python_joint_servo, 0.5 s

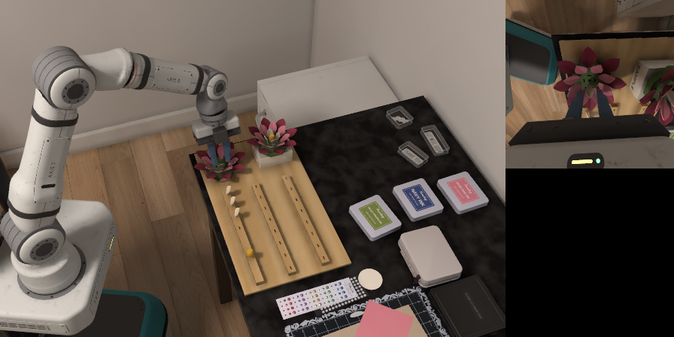R joints -42 20 106 -14 57 113, 446 292 63, 9 -19 -98, 89 45 0, 25. Torso joints 290. Base. Camera 642 -741 1258, -7 64 -76, 100 9 -2
arm.servo_j([-0.740, 0.356, 1.855, -0.241, 1.003, 1.978])
arm.gripper.move(0.025)
torso.move(0.290)
base.move(0.000, 0.000, 0.000)

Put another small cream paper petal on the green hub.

arm.servo_j([-0.599, 0.225, 1.969, -0.192, 0.887, 1.244])
